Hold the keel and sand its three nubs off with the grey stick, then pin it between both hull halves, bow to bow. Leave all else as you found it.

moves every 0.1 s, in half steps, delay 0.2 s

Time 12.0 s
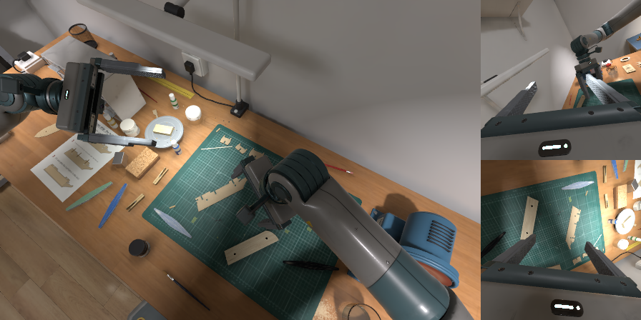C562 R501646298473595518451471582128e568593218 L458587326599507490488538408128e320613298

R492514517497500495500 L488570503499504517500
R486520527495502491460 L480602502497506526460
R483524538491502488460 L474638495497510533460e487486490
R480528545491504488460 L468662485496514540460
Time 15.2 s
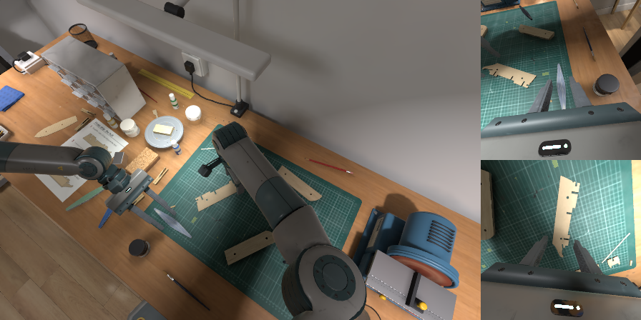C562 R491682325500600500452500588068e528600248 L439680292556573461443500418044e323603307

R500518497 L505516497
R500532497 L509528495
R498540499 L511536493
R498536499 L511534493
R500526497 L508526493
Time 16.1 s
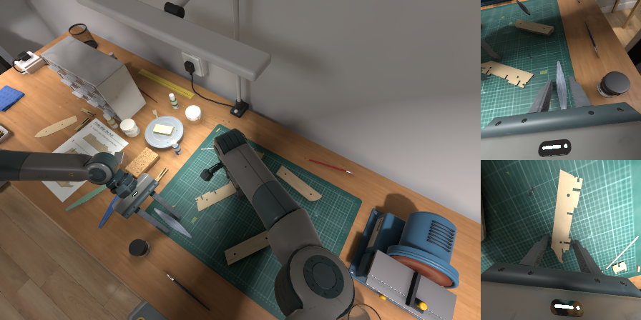C562 R491690325500600500452500588068e525604248 L442688291556573461443500418044e324612304

R500498497500500500460 L500498497500500500460
R500498497500500500460 L500498497500500500460
R500498497500500500460 L500498497500500500464
R500498497500500500490
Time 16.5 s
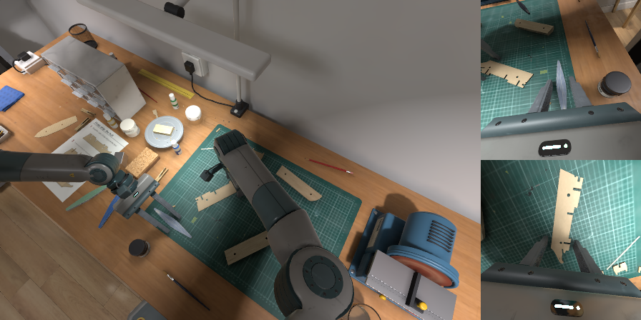C562 R491690325500600500452500588054e525604248 L442688291556573461443500418036e324612304

R500498497500500500490
R500498497500500500490
hold
hold
hold
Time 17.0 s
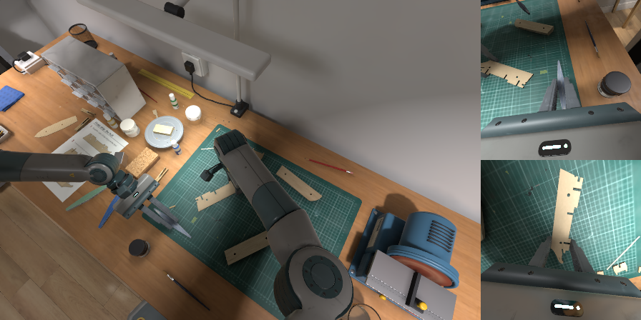C562 R491690325500600500452500588047e525604248 L442688291556573461443500418017e324612304

hold
R500492497 L500492497
R500484497 L501484498
R502470494501500498500 L505468504500498500500
R507458491504502498500 L513452513496494502500
R516446480508506496500 L526434528492486504500
R527438473512508494500 L544418545485476509500
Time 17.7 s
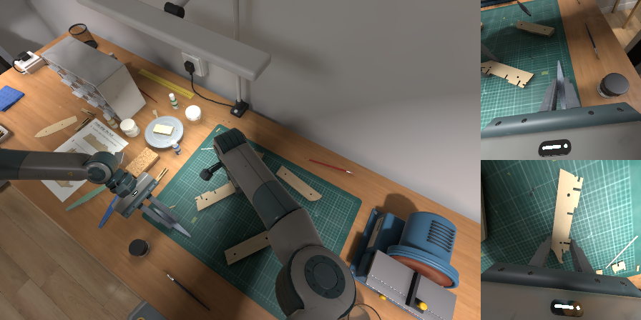C562 R491687324501600501452500588047e527603248 L442684292556573461444499417017e324609306

R538434461519512492500e585478460 L567408560477466513500
R547434453525516491500e595478450 L587406571472456516500
R555436449529518489500e601478440 L601410572466450517500
R558438449530520491500e596478436 L611414569464446517500
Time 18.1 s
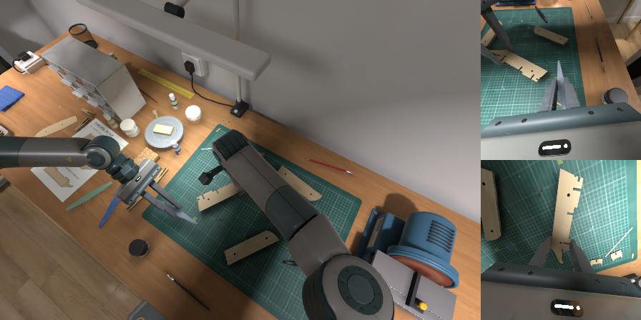C562 R495679321504600508456495590047e535599245 L449673299557573462455490411017e327608310

R562440450533520490500 L619422563461442517500
R562440450535520492500 L623428557460440519500
R565442450536520490500 L631436547458440521500
R567442451537520491500 L636442538457440519500
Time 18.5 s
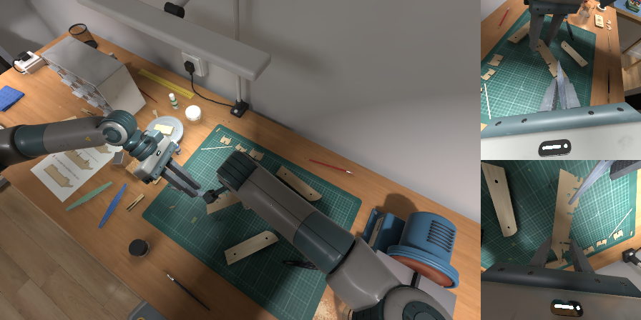C562 R505668312512596527467479592047e555595232 L469659312561571465488465407017e345619318

R567444454537520491500 L637448526457438519500
R567444456539520493500 L638454515455438518500
R567446461538518494500 L641462496456438517500
R564448464538518494500 L639470479455442515500
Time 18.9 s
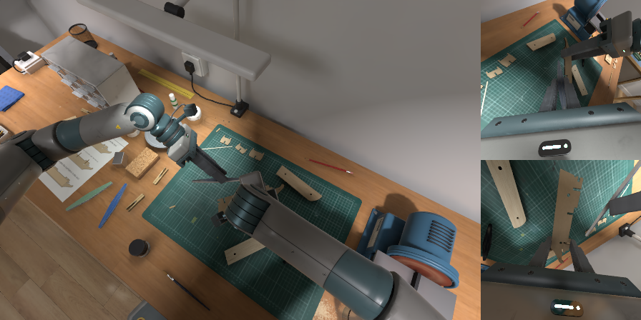C562 R516659305520588544475461589047e566594220 L490651317564570469522444420017e367628324

R556452471534516496500 L629480462459448513500
R549458477531514496500 L614488452466454511500
R535468484522510497500 L586494453474466507500
R525476491517506498500 L559498460482476506500
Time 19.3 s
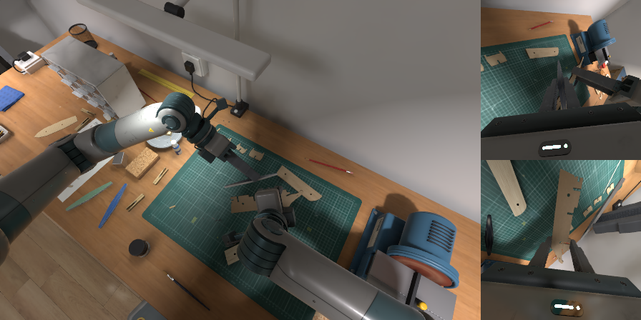C562 R525653301526578556481447583047e572594211 L509647314567569471545432442017e384634325

L534498473490486503500
R507492498
hold
R500498497
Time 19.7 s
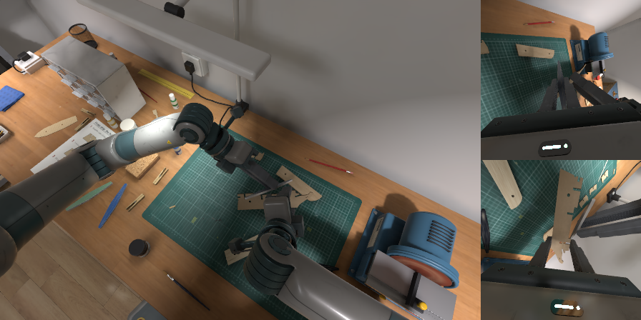C562 R529649300529573562483440578047e575595205 L519647308568568474554429455017e396638323

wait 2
L497506490
L498514483497500500500
L506514479
L515506481
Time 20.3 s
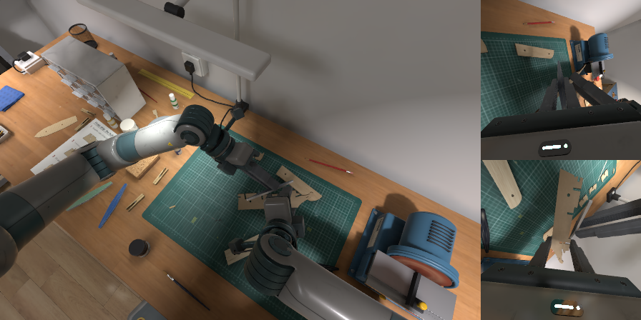C562 R529649299529573562483440578047e575595205 L519648307568568474555429456017e396639322

L520498485
L516498490
L493504492
L472512493
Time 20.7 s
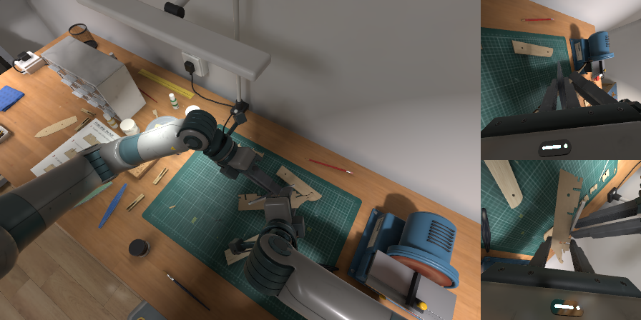C562 R529649299530573562483440579047e575595205 L521649305568568473555428457017e399640321

L467514494
R500494500503502500500 L478510493
L508500493
L532492492
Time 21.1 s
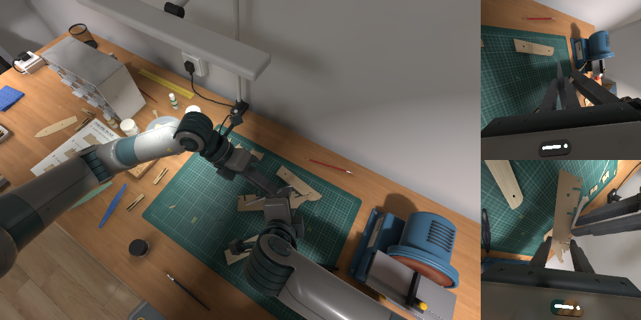C562 R528650299529573562483441579047e575596205 L518650305569568474554428457017e395640321

L535490492
L522494492
L492502494
L468512495
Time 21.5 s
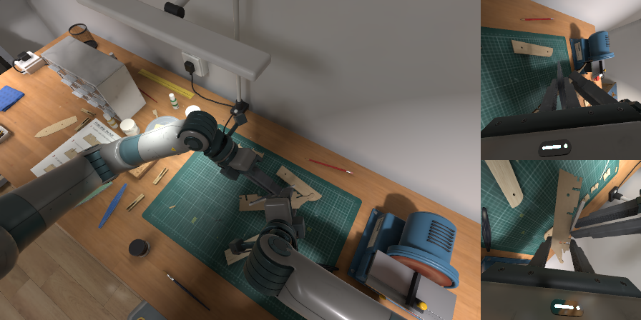C562 R530650299530573561484441579047e575595205 L521649305568568474555429457017e399640321

L465512496
hold
hold
L497504495500502503500
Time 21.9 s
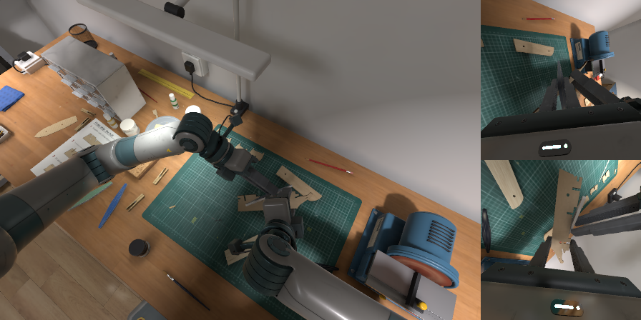C562 R528650299529573562483441579047e575595205 L517650305569567474554428457017e394641321

hold
L497504495
hold
hold
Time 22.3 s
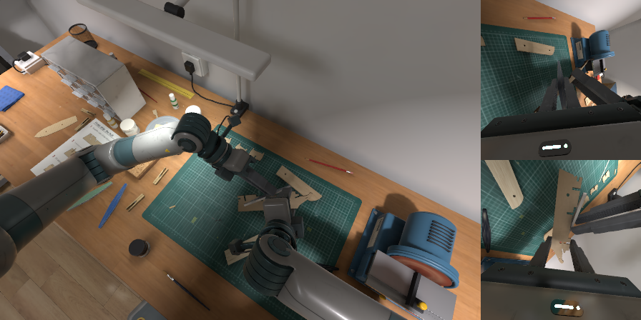C562 R529650299529573562483441579047e575596205 L517650305569568474554428457017e394641321

L518496494
L535490494
L536488493
L523492493
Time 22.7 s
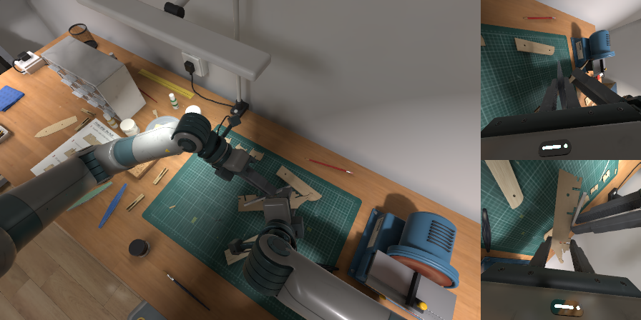C562 R529650299530573561483441579047e575596205 L518650305568568474555428457017e394641321

L492502494
L468510495
L465512496
L478508495
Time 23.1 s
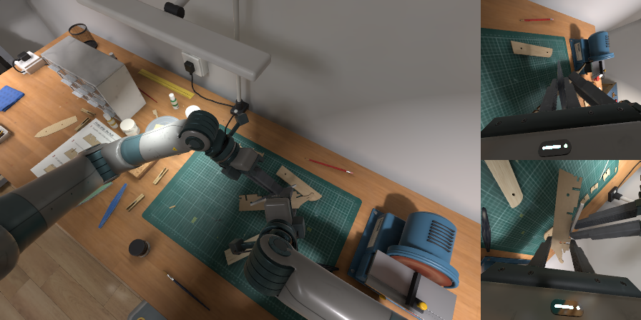C562 R529650299530573562483440579047e575595205 L521649305568568474555428457017e399640321

L509500495
L533492493
L536490493
L522492492
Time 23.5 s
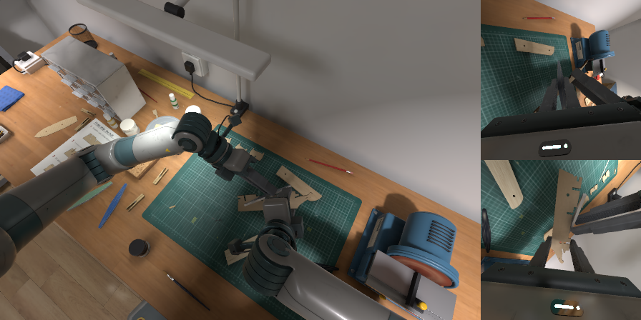C562 R529650299530573562483441579047e575596205 L518650305568568473554428457017e395641321

L492502494
L468510495
L465512496
L477510497
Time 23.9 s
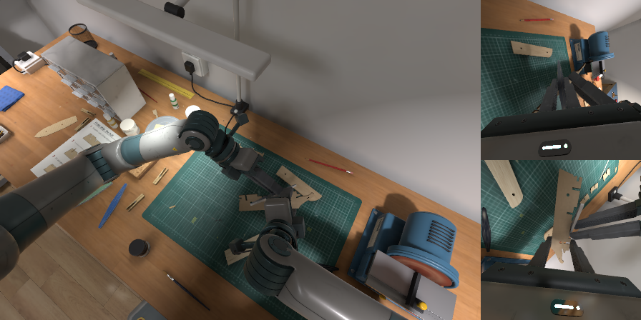C562 R529650299530573562483440579047e575595205 L521649305568568474555428457017e399640321

L508500493
L532492495
L536490493
L523492493
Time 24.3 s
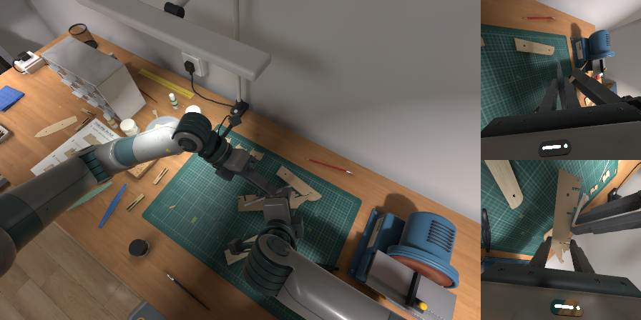C562 R529649299530573562483441579047e575595205 L519650305568568473555428457017e396640321

L492502494
L467510497
L464512497
L476508499
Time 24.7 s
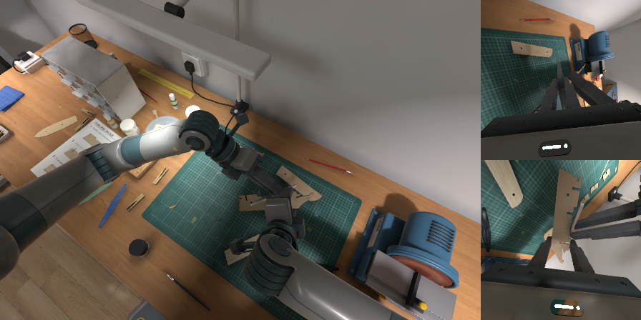C562 R529650299530573562483440579047e575596205 L521649305568568473555428457017e399640321

L497492508
L509478517
L512476520
hold
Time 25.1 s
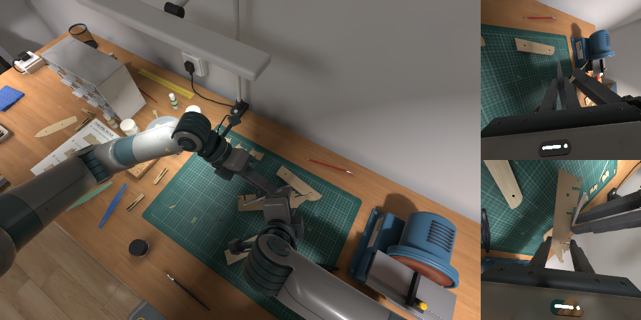C562 R529649299530572562483440578047e575596205 L518650306568568473555428457017e395640322

hold
hold
hold
hold
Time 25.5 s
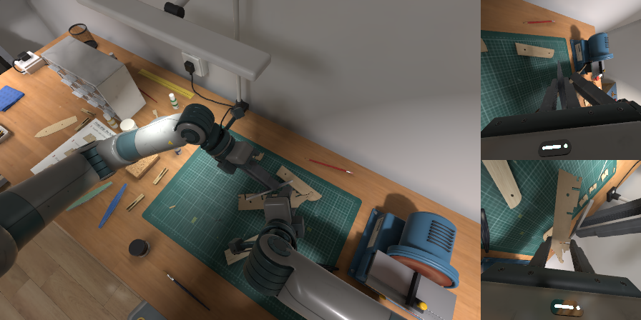C562 R529649299530572562484440578047e575596205 L519647308568568473555428457017e396638323

R500498497500498500500 L499496502
R499500494500496497500 L498492506
R497504488495490491500 L496488515501500498500
R495508478491480483500 L495486522501502498500
R490512467485466470500 L496486528501506498500
R487514462480454461500 L495486529503508500500
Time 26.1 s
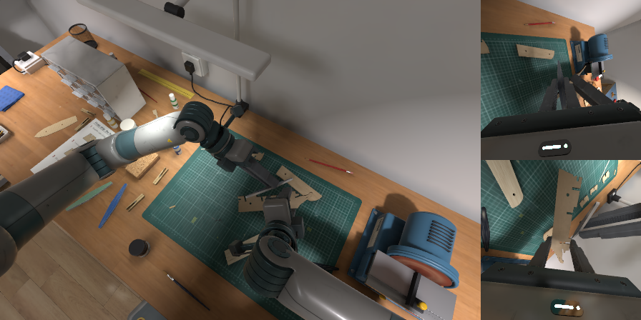C562 R529650299530572562480441578047e576595205 L518647310568568473554428456017e396638323

R485516458476444453500 L494488523504510501500
R484516459472440448500 L494490518504512501500
R483514464471436446500 L493494509503514502500
R481510470471434446500 L493496505503514502500
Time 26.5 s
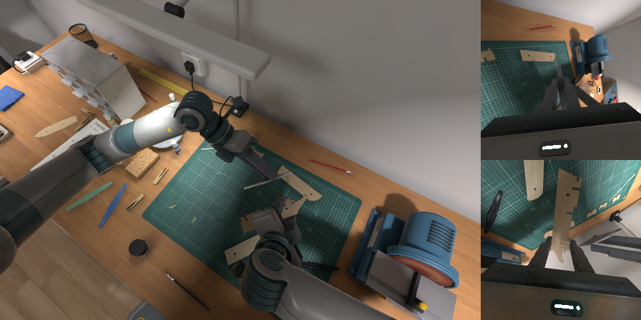C562 R526653292530573562445460573047e577588206 L518645315567568471552429453017e396635326

R481508475469434445500 L493498499503514502500
R483508476471434444500 L492498497503512502500
R484506482471434444500 L491500493502514501500
R484506485472434445500 L489500489502514501500
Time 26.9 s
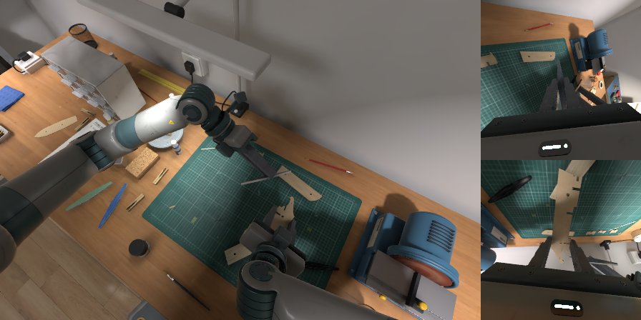C562 R523654289529573561414492551047e575577211 L517645315564570467549430448017e397633327

R483502489471434446500 L488500486502514501500
R483502492471434446500e460414550 L488500483502514501500
R485500496469434445500 L489502479502512501500
R484498500471434444500 L487502474502514501500
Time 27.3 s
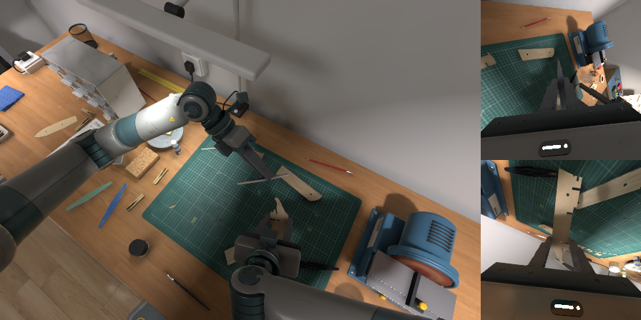C562 R521655287529574561404525516047e570566219 L515645314561570463546431444017e397632328

R488494506471434444500 L486504469502514501500
R489492511471434446500e456440537 L486506463503514500500
R490488515473438451500e463448527 L487506459503512500500
R492488519477446459500e474466517 L485508458502510501500e500514490
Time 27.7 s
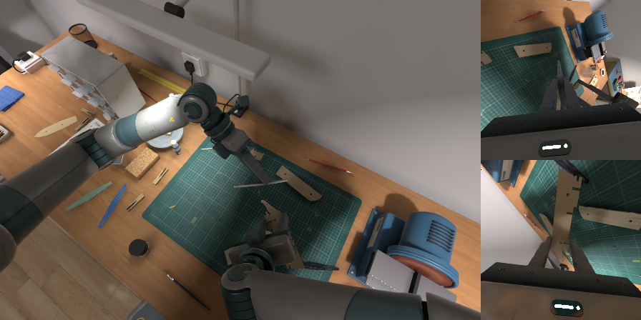C562 R519655288530574560418552477047e562552227 L513646310557571459542432440017e397632328

R494488518483458466500e482478514 L488506463500508500500
R496490515489470476500e489490507 L489504471500508500500
R497494508493482487500e495498503 L495502481
hold
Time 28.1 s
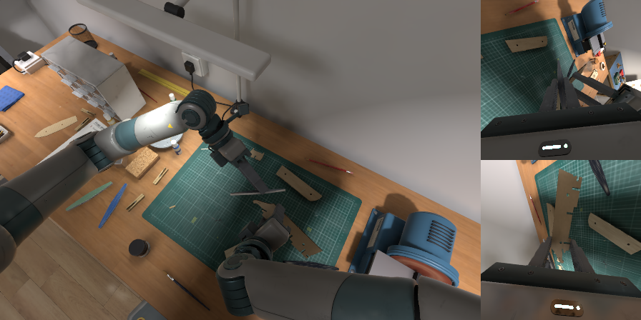C562 R518654291530575559439563451047e558548230 L511647304555571457538432437017e396634326

R500496500
hold
R501498498501500498500
hold
